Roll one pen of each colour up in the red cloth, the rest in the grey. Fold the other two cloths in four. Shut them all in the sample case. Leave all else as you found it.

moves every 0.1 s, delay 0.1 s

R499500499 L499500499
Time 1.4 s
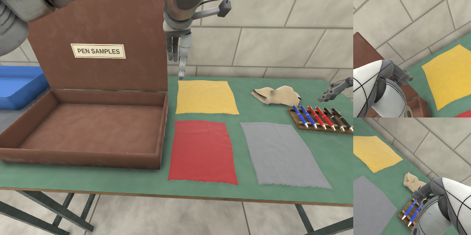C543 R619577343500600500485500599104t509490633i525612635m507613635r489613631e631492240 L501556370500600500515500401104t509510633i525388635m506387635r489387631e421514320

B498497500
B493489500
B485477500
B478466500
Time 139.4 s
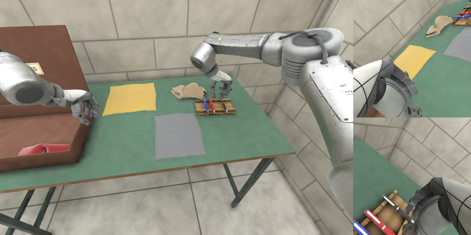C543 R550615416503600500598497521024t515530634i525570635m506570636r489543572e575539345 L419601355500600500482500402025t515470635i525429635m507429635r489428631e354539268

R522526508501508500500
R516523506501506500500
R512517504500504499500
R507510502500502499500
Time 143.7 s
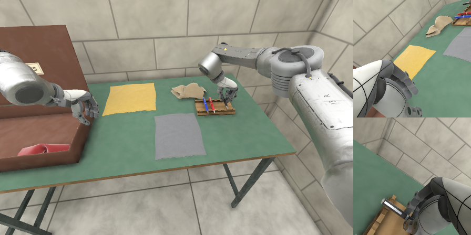C543 R560625420504600500600496509007t516538634i526561635m506561635r489546560e573549346 L419601355500600500482500402025t515470635i525429635m507429635r489428631e354539268

hold
hold
R497495496500496500500
R493488493500491500500
R489482490500487501500
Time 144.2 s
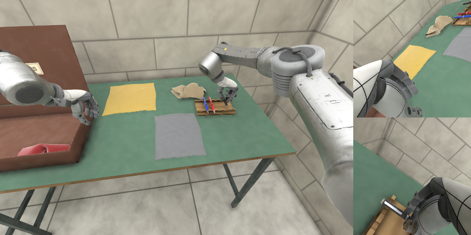C543 R559625420504600500599496511007t516538634i526561635m506561635r489546560e574548346 L419602355500600500482500402025t515470635i525429635m507429635r489428631e354539268

R486480488500484501500
R484484485500482500500
R482489483500482500500
R481496480499483501500
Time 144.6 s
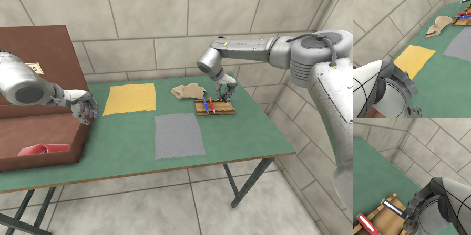C543 R554617415503600501594496533007t516538634i526561635m506561635r489546560e582539344 L419601355500600500482500402025t515470635i525429635m507429635r489428631e354539268

R480499478498483501500
R479502477498482501500
R479503477498482501500
R479503477499483501500
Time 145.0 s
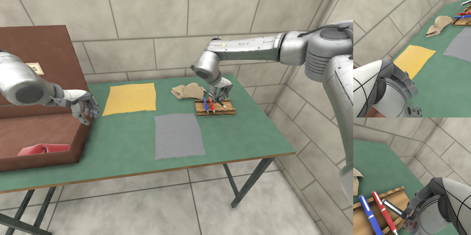C543 R545616406503600501583498556007t516538634i526561635m506561635r489546560e587535342 L419601355500600500482500402025t515470635i525429635m507429635r489428631e354539268

R479502477499483501500
R479502477498483501500
R480503477498482501500
R480503477499482502500t501511497r500501500
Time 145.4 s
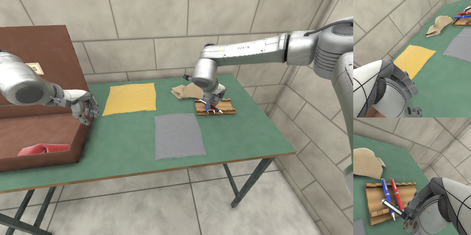C543 R536617396502600500566499575007t516538634i526561635m506561635r489546560e590532340 L419601355500600500482500402025t515470635i525429635m507429635r489428631e354539268

R479503477499483502500
R479502477498483501500t501511497
R479503477498482501500t501512497
R479503478499482501500t501512497
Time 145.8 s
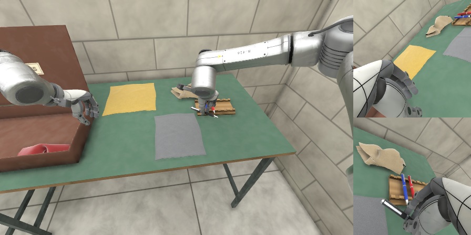C543 R528618386501600498544502590008t516537634i526561635m506561635r489547560e591531340 L419601355500600500482500402025t515470635i525429635m507429635r489428631e354539268

R480503477499483501500t501512497
R479502477499483501500t501512496
R479502478499483501500
R479503477498482501500
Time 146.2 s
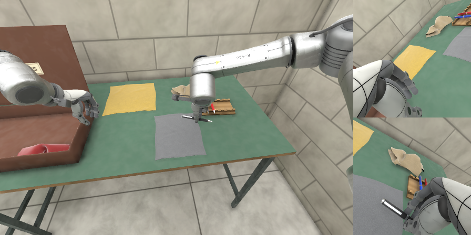C543 R519619377500600497520503598007t516538635i526561635m506561635r489547560e591531339 L419601355500600500482500402025t515470635i525429635m507429635r489428631e354539268

R479505477498483501500
R478511478499485501500
R477517479499487501500
R478522482499491501500
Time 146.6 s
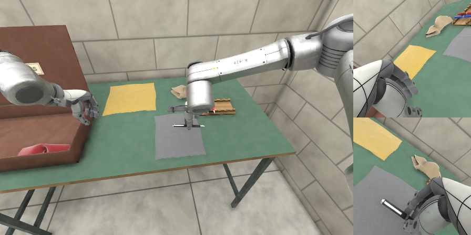C543 R510622367501600495495505600007t516538634i526561635m506561635r489547560e589532340 L419601355500600500482500402025t515470635i525429635m507429635r489428631e354539268

R481523486500495501500
R486520490
R491515493500499500500
R495507496
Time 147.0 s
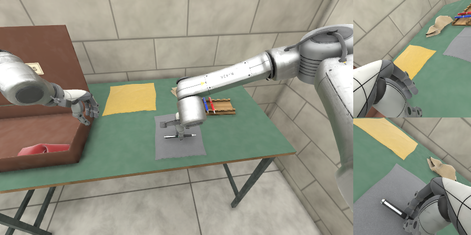C543 R502631361501600494486506599007t516538634i526561635m506561635r489547560e582538344 L419602355500600500482500402025t515470635i525429635m507429635r489428631e354539268

R499502498
hold
hold
R500504499
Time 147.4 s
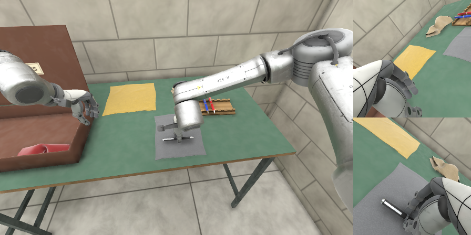C543 R501632360501600494485506599007t516538634i526561635m506561635r489547560e581539344 L419601355500600500482500402025t515470635i525429635m507429635r489428631e354539268

R500507499
R501508499
R501507500
hold
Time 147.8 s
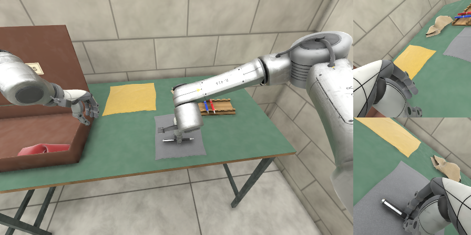C543 R501635360501600494485506599007t516538634i526561635m506561635r489547560e580541344 L419602355500600500482500402025t515470635i525429635m507429635r489428631e354539268

hold
hold
Rt500506498i499497499m500497499
Rt500501500i500499500m500499500
Rt500499500i500501500m500501500
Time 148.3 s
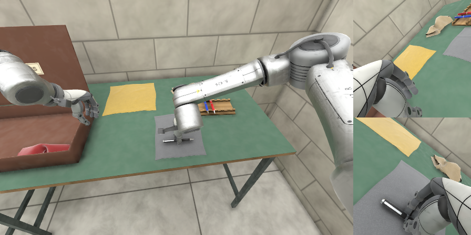C543 R501635360501600494485506599008t516537634i526561636m507561635r489547560e580542345 L419602355500600500482500402025t515470635i525429635m507429635r489428631e354539268

Ri500501500
Rt500500499i500501500m500501500
Rt500499500i500502500m500502500
Rt499495500i500505500m500505500
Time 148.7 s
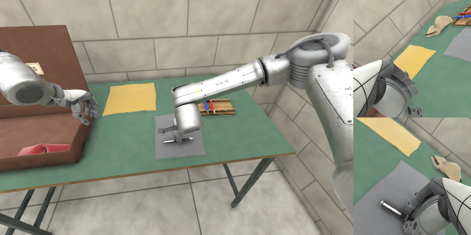C543 R501635360501600494485506599011t516536634i526563636m507563636r489547560e580541345 L419602355500600500482500402025t515470635i525429635m507429635r489428631e354539268

Rt499496500i500505500m500505500r500498505
Rt500498500m500504500r500497507
Rr500497507
Rr500499506
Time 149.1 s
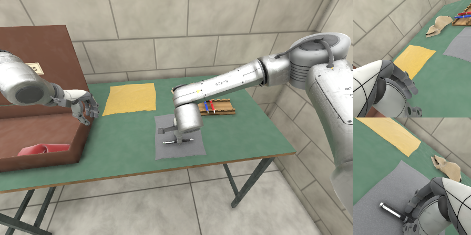C543 R501635360501600494485506599020t515532634i526568636m507568636r489544566e580541345 L419602355500600500482500402025t515470635i525429635m507429635r489428631e354539268

hold
hold
Rr500500501
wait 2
R501494499
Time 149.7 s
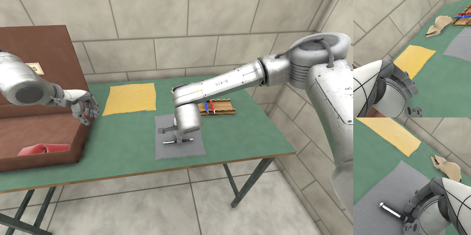C543 R501635360501600494485506599020t516532634i526568636m507569636r489543571e580541345 L419602355500600500482500402025t515470635i525429635m507429635r489428631e354539268

R501488499
R500485499
R501485499
R508483503500501500500
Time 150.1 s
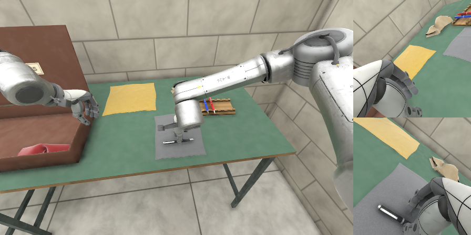C543 R501631360501600495486506599020t516532634i526568636m507569636r489543571e581539344 L419601355500600500482500402025t515470635i525429635m507429635r489428631e354539268

R515481509500503500500
R522479514500507500500
R525478519500510501500e518483490
R522484520499513501500e513489493
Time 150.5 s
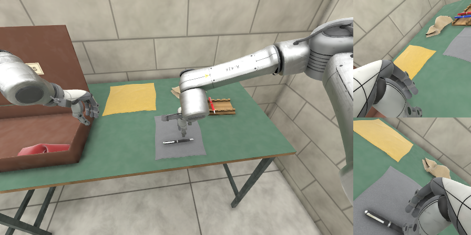C543 R506623364500600495491505599020t516532634i526568636m507569636r489543571e587533342 L419601355500600500482500402025t515470635i525429635m507429635r489428631e354539268

R518492520498516501500e506497497
R516498520498518501500
R515499520499518501500
R515498520499518501500
